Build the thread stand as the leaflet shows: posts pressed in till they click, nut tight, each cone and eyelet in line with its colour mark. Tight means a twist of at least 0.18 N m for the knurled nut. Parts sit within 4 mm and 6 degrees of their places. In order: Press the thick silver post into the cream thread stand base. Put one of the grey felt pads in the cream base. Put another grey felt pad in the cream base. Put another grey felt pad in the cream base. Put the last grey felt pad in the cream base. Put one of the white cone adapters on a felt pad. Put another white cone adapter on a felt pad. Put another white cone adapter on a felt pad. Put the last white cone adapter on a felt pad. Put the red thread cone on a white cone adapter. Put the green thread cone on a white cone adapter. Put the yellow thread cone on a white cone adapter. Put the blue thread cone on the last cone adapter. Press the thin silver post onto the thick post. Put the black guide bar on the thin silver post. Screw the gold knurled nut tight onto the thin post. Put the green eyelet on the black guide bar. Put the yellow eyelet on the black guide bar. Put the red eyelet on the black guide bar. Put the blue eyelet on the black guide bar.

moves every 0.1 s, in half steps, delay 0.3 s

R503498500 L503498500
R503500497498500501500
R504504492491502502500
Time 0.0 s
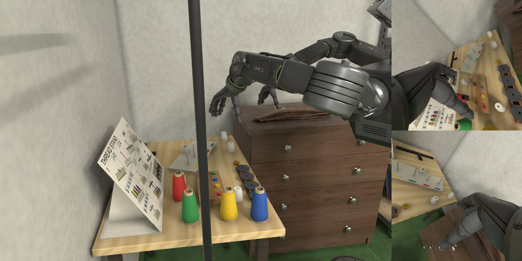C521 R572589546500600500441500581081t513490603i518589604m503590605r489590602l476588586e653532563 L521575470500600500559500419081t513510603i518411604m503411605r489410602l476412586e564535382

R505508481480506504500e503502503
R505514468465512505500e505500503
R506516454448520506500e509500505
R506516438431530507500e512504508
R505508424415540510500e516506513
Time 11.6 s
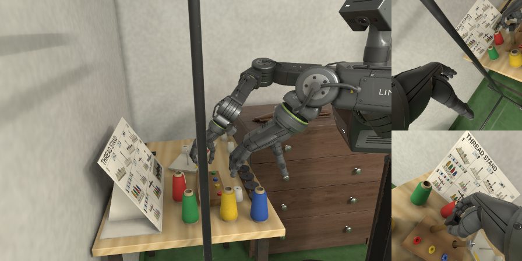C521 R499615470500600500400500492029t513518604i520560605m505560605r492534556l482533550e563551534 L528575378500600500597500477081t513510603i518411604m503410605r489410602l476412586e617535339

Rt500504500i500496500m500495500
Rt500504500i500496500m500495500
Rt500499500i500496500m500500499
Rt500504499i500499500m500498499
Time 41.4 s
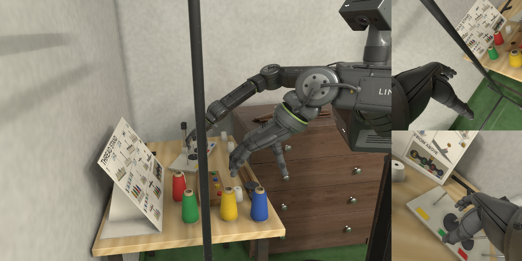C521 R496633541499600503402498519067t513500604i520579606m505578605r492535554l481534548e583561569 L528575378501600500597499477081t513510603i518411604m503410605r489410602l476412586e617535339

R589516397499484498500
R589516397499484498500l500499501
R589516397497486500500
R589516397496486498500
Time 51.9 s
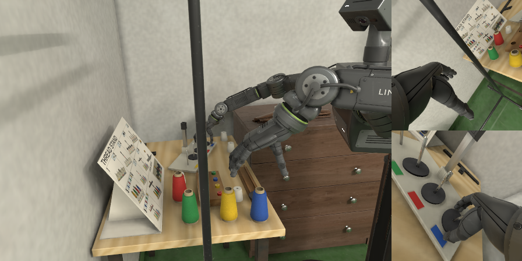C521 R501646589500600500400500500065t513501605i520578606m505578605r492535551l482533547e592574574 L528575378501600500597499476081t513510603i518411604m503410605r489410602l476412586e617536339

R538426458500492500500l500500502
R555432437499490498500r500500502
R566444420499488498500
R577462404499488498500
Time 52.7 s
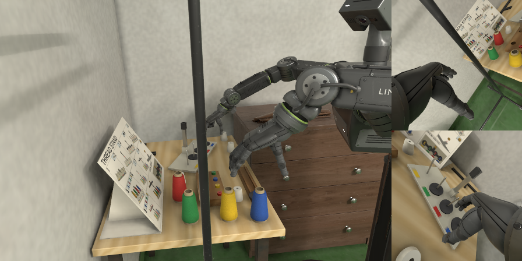C521 R516629571499600501400499491067t512500605i520579606m505579605r492534555l482533550e607556585 L528575378501600500597499477081t513510603i518411604m503411605r489410602l476412586e617535339

R572498377499486498500
R567498373497488500500
R563500371497488500500
R557498368497488500500
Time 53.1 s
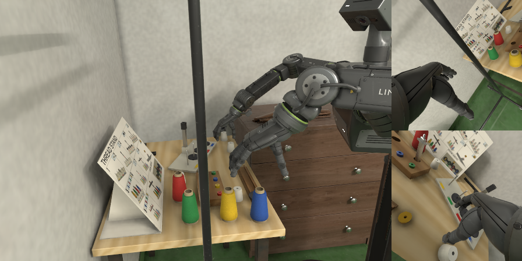C521 R529628550499600501401499483067t512500605i520579606m505579605r492534556l482533550e613555587 L528574378501600500597499477081t513510603i518411604m503410605r489410602l476412586e617535339

R552498367499486498500e450508479
R545498365499486498500e432506470
R539496365500486500500
R532498363500488500500
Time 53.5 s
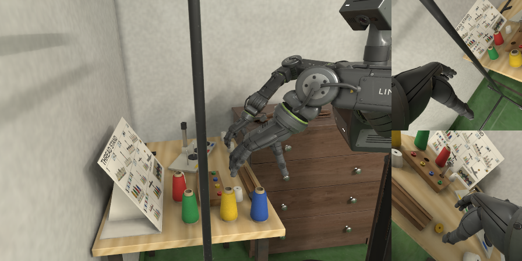C521 R539628528500600500403500476067t512500605i520579606m505579605r492534556l482533550e609557586 L528575378501600500597499477081t513510603i518411604m503410605r489410602l476412586e617535339

R527498362498488501500
R521500361497488500500e398516426
R516502361497488500500
R509512366500488500500
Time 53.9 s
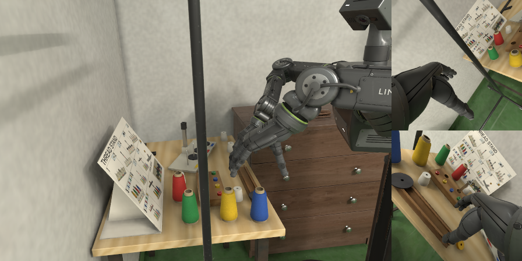C521 R544628504500600501405500469067t512500605i520579606m505579605r492534556l482533550e594560578 L528575378501600500597499477081t513510603i518411604m503410605r489410602l476412586e617535339

R504522373498488501500
R501540388498488501500e432540404
R500552405498488501500
R498558432
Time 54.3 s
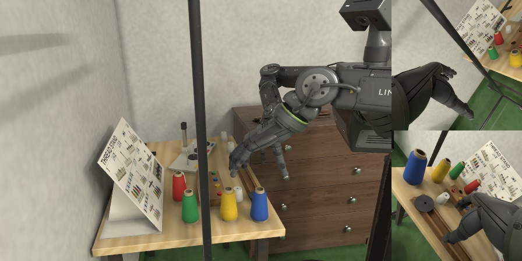C521 R546630481500600501407500462067t512500605i520579606m505579605r492534556l482533550e577564562 L528575378501600500597500477081t513510603i518411604m503410605r489410602l476412586e617536339

R498554453498494501500
R498544476498496501500
R500530490
R502516499
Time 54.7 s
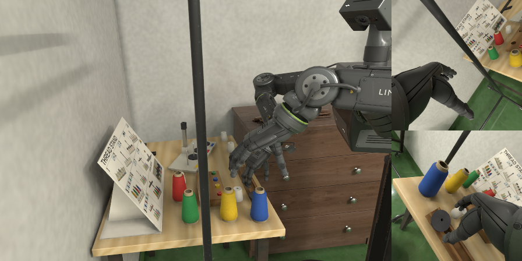C521 R545639467500600500410500457067t512500605i520579606m505579605r492534556l482533550e570571549 L528575378501600500597500477081t513510603i518411604m503410605r489410602l476412586e617535339

hold
hold
R501500502
hold
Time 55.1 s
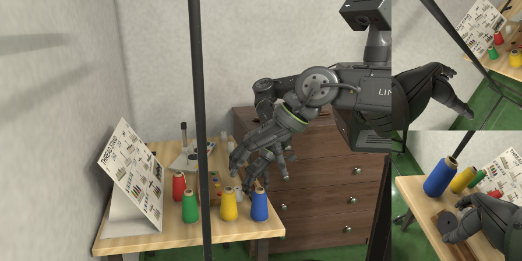C521 R545643465499600500410500456067t512500605i520579606m505579605r492534556l482533550e570575548 L528575378501600500597500476081t513510603i518411604m503410605r489410602l476412586e617535339

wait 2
R501510502
R501522502
R503530500
R503528500
R503518500
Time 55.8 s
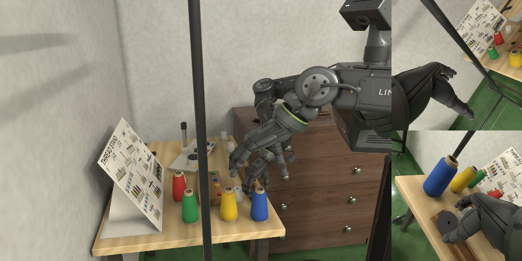C521 R545644465499600500410499456067t512500605i520579606m505579605r492534556l482533550e570576548 L528575378500600500597500477081t513510603i518411604m503410605r489410602l476412586e617535339

hold
hold
hold
Rt500502500i500499500m500497500
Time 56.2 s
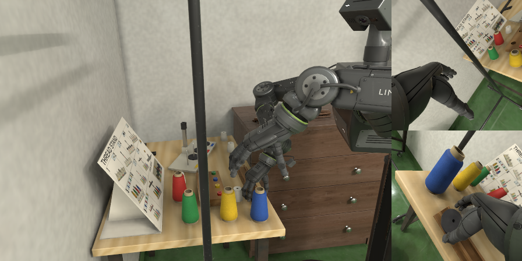C521 R545648465499600500410500456067t512500605i520579606m505579605r492534556l482533550e571579547 L528575378501600500597500476081t513510603i518411604m503410605r489410602l476412586e617535339

Rt500505500i500497500m500495500
Ri500497500m500495500
Rt500504500i500496500m500495500
Rt500504500i500497500m500495500
R501500502t500504500i500496500m500495500
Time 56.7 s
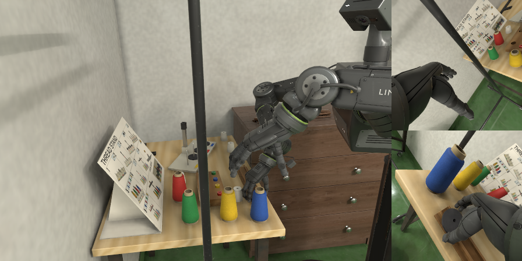C521 R545648465499600500410499456061t513503605i520577606m505576605r492534556l482533550e571579547 L528575378501600500597500477081t513510603i518411604m503410605r489410602l476412586e617535339

Rt500504500i500497500m500495500
R501498502t500499500i500496500m501500500
R501492502i500496500m500501500e496490498
R503484503i500496500e494482499
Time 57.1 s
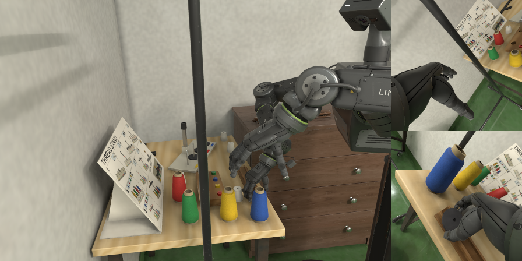C521 R545649465499600500410499456053t513506605i520573606m505571605r492534556l482533550e571579547 L528575378501600500597500477081t513510603i518411604m503410605r489410602l476412586e617535339

R501466504i500496500
R498448507t500504500i500500499m500498500
R490428513500502500500t500508500i500499500m500497500r500500498l500500498
R482418525500504500500
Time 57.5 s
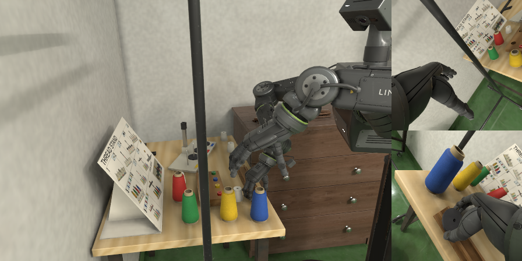C521 R545647465499600500410499456053t513505605i520569606m505571605r492534556l482533550e570576547 L528575378501600500597500477081t513510603i518411604m503410605r489410602l476412586e617536339

R469416541500506500500i500497500m500497500r500500497l501500498
R456426559500506500500i500496500l501500498e519432546
R444444577500508500500m500496499r500500498
R434460590500508500500r500500498
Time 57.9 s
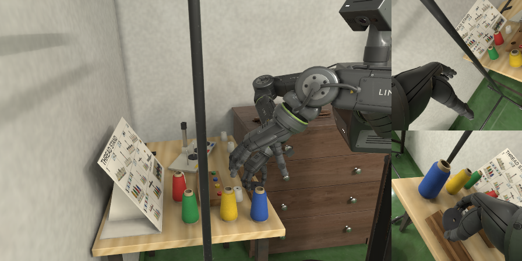C521 R543635468499600500409499458051t513507605i520570606m505571605r492534554l482533548e571568552 L528575378501600500597500476081t513510603i518411604m503410605r489410602l476412586e617536339

R428476598500508500500
R424486603500508500500
R424494606500508500500t501506500r500501499l500501499e534480542
R422496607500508500500 Le498496501
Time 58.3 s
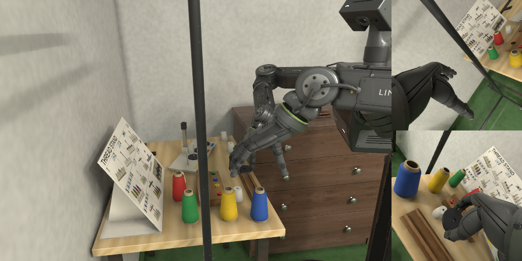C521 R531626483499600500407499462050t512507605i520569606m505570605r492533551l483533547e576559561 L528575378500600500597500476081t513510603i518411604m503410605r489410602l476412586e617536339

R421496606
R420498604501508502500
R417496601501508502500e508490506
R413496596501508502500e496494495
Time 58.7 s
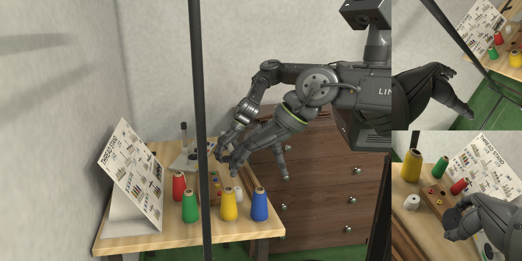C521 R519625499500600500406500466050t513507605i520569606m505570605r492534550l482534546e582557567 L528575378501600500597499476081t513510603i518411604m503411605r489410602l476412586e617535339

R410496592501508502500e485502484
R406498587501508502500e478512476
R408504577500506503500e472524469
R412508566500506503500
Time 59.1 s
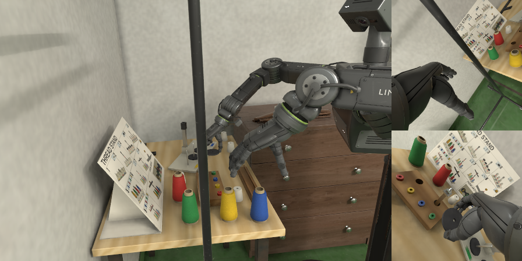C521 R504625516500600500405500470050t513507605i520569606m505570605r492534550l482534546e582556567 L528575378500600500597500476081t513510603i518411604m503410605r489410602l476412586e617535339

R426512552
R441514538
R461514524501502502500
R477512513
